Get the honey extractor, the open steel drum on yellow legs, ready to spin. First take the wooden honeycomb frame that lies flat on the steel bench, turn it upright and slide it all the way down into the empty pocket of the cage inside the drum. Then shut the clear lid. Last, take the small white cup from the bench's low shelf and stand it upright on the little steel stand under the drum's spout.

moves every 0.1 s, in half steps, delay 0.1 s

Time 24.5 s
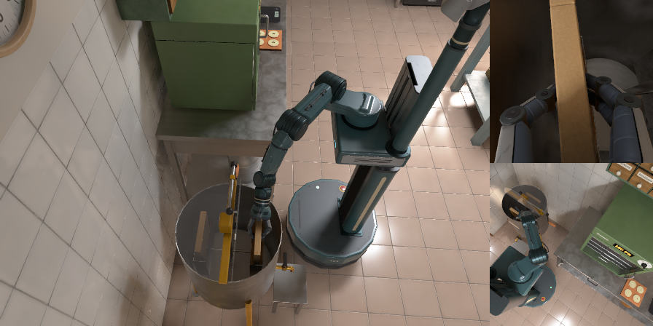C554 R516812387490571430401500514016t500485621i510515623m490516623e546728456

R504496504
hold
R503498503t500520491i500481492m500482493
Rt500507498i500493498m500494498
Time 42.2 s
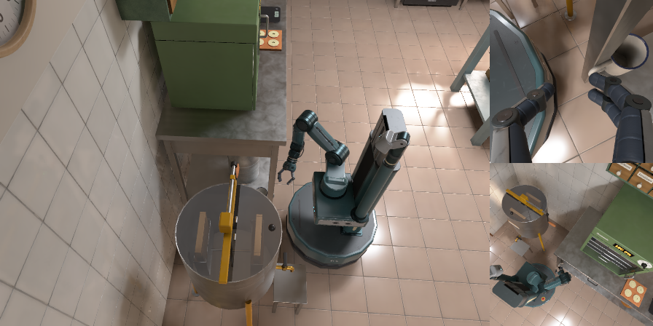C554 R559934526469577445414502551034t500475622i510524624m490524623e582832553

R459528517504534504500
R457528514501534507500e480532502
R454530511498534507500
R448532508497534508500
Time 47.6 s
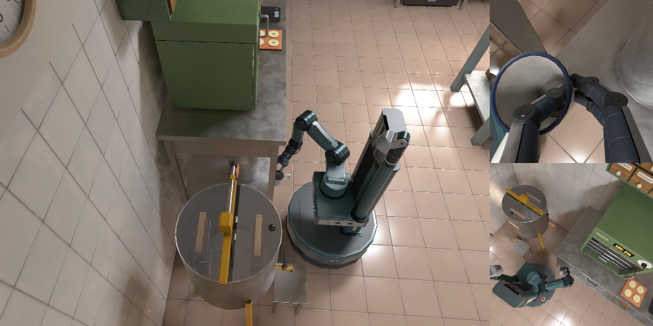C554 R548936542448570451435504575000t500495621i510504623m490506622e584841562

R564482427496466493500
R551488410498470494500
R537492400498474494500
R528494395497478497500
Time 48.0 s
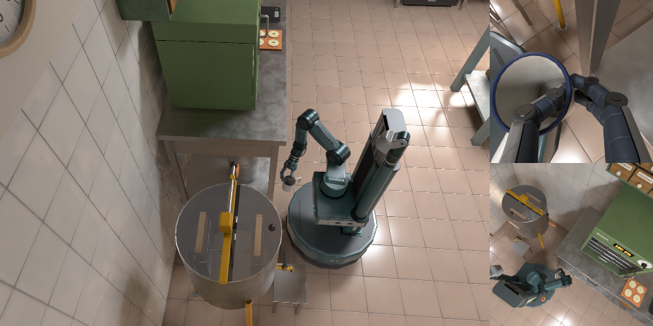C554 R561933526464571439419509558000t500495621i510504623m490506622e585836559

R518496393497482497500
R512496393499486496500
R506496393499488496500
R502498394499488499500e456502392
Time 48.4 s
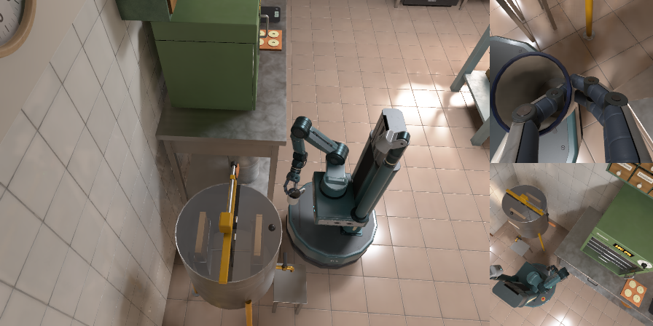C554 R565932500475571434412512547000t500495621i510504623m490506622e572835539

R498498392499488499500
R495496392499490499500e490494380
R494494393499492499500e509492383
R491494393499492499500
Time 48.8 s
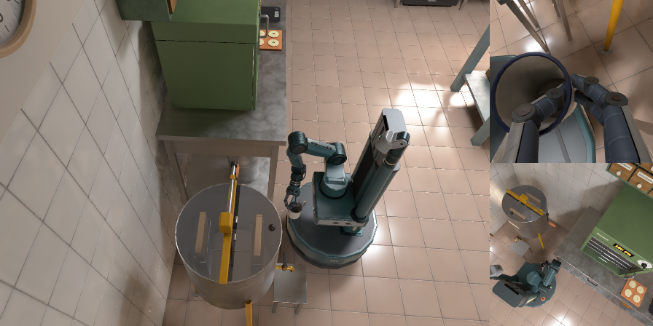C554 R564932479480571432409513540000t500495621i510504623m490506622e568835520

R488496393499492499500
R487496394499494499500
R485496396499494499500
R485496396497494500500
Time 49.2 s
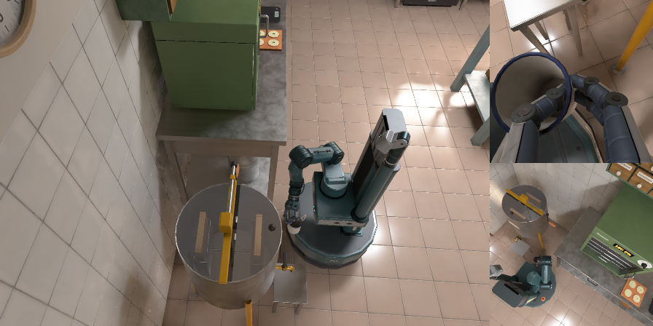C554 R562931456485571431408514535000t500495621i510504623m490506622e570833497

R485496396499496501500
R482498395500496500500
R482498395500496500500
R481500397499496499500
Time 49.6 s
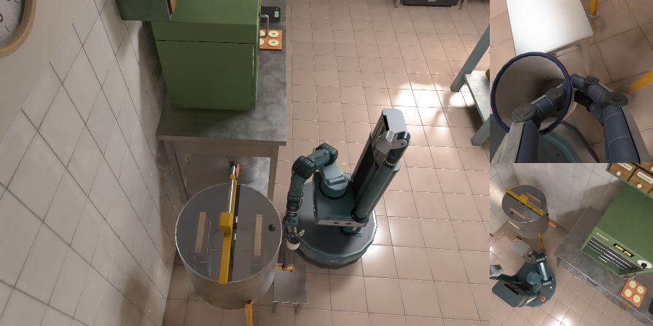C554 R558931433488571430406515531000t500495621i510504623m490506622e572834482

R481502397
R481502397500498500500
R484504397
R482506398499498501500
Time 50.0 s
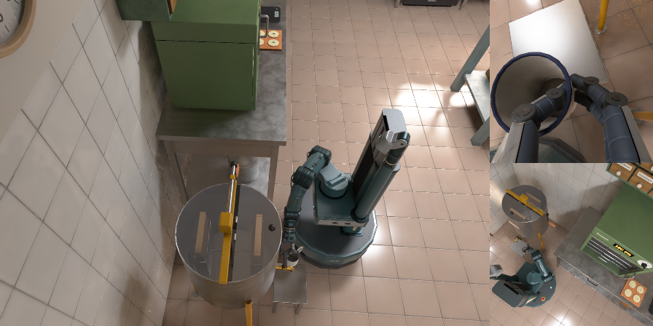C554 R554931410490571430406516529000t500495621i510504623m490506622e571838471

R482508401499498501500
R483510408500498500500
R488510426
R490508447
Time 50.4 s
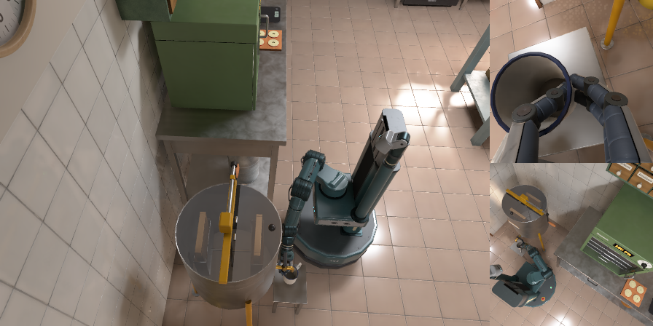C554 R551934388492571430405516528000t500495621i510504623m490506622e569845459

R493502474499500501500
hold
hold
hold
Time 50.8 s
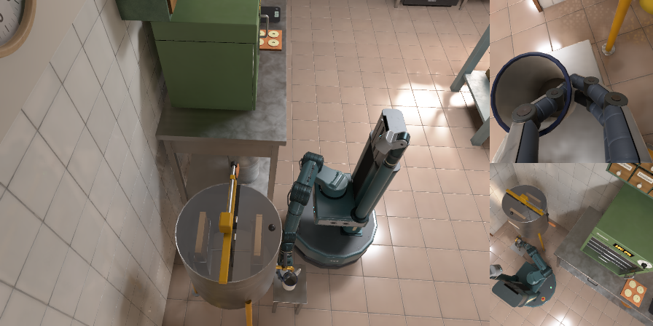C554 R550935383491570430405516528000t500495621i510504623m490506622e567848455

hold
hold
hold
R500498503
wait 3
R500504503
R498512504i500480489m500477487
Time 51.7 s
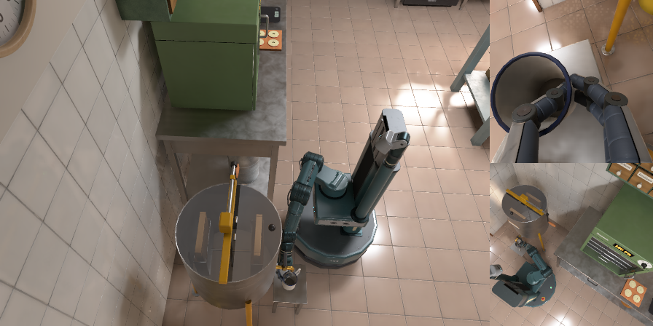C554 R549935384491570429405516527000t500495621i510504623m490506622e567848455

R497512505
R498508504t500520487i500485492m500482490
Rt500507497i500494498m500494498
R501500501t500499500i500501500m500501500
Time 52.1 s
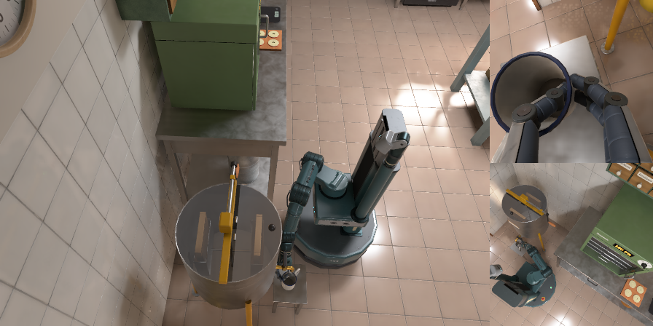C554 R549937384491570429405516527000t500495621i510504623m490506622e567850455

Rt500498500i500502500m500502500
Rt500498500i500503500m500503500
Rt500497500i500504500m500504500
Rt500488500i500513500m500511500
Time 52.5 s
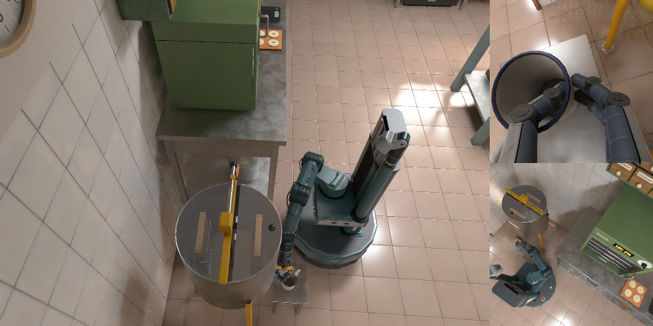C554 R549937384491570429405516527001t500492622i510506623m490508623e567850455

Rt500489500m500509500
Rt500492500i500509500
hold
hold
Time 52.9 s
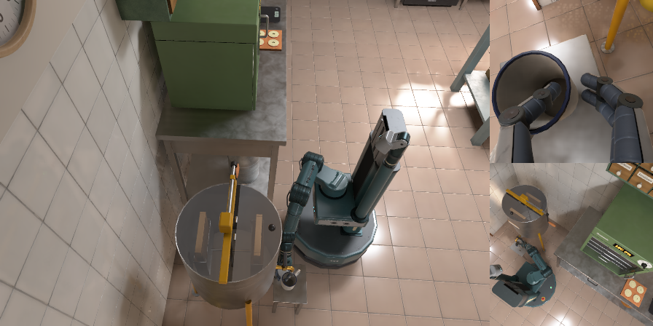C554 R549937384491570429405516527021t500481622i510517623m490517623e567850455

hold
R502482511
R503464521
R504456526
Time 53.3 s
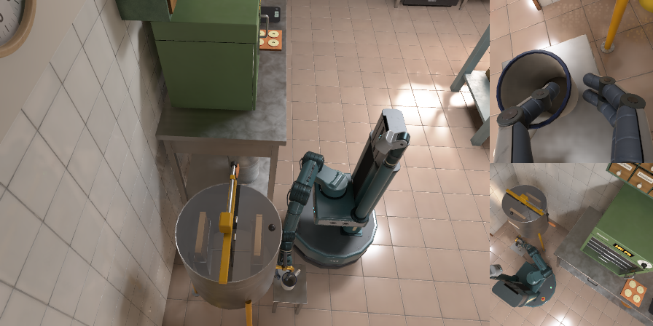C554 R549935386491570429405516528023t500481622i510518623m490518623e567849455

R504460529t500496500i500504500m500504500
R504470544t500488500i500512500m500513500
R506480561t500482500i500518500m500518500
R507488577
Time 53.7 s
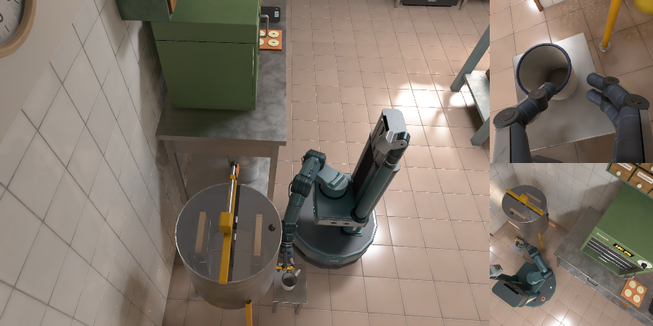C554 R550928394491570429405516528036t500474623i510525623m490525623e569840461

R508492584m500509500
R507492571
R506494549t500499500
R503498524
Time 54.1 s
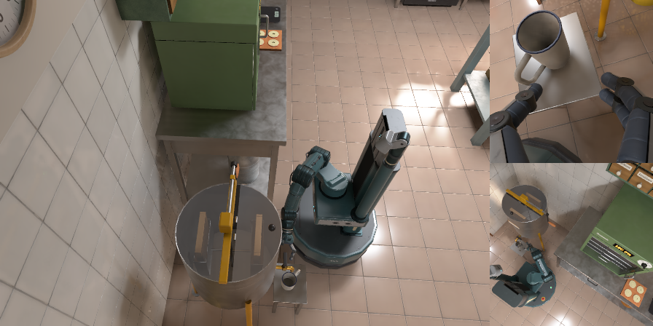C554 R551926410491570429405516528059t500462622i510536623m490536623e570835471

hold
hold
hold
hold
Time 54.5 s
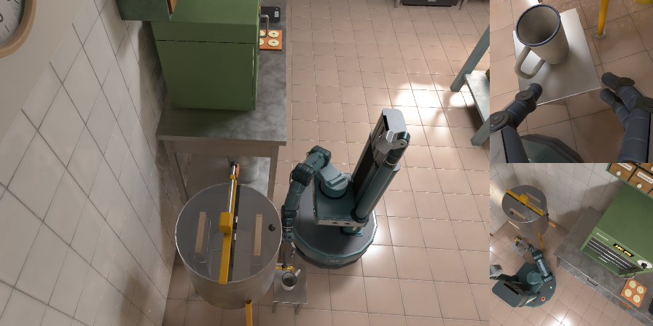C554 R552926412491570429405516527060t500462622i510537623m490537623e570834473

hold
hold
hold
hold
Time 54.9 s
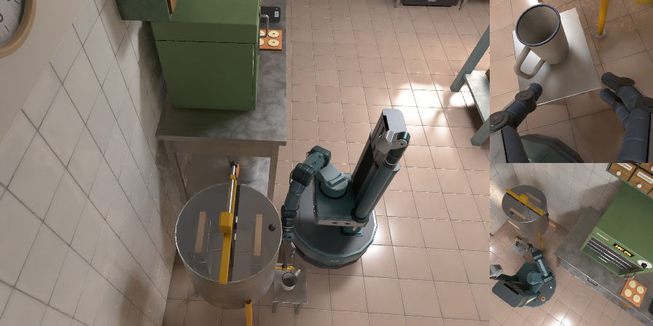C554 R551926412491570429405516528060t500462622i510537623m490537623e570834473

hold
hold
hold
hold
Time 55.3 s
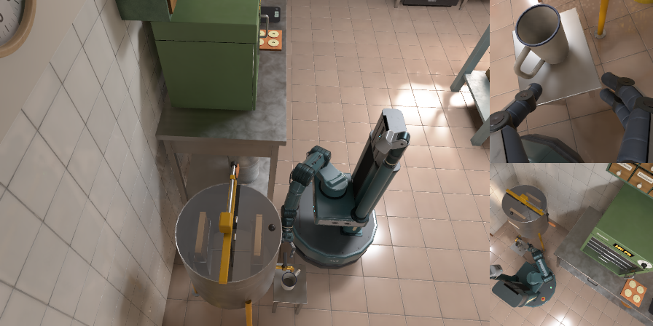C554 R551926412491570429405516528060t500462622i510537623m490537623e570834473

done
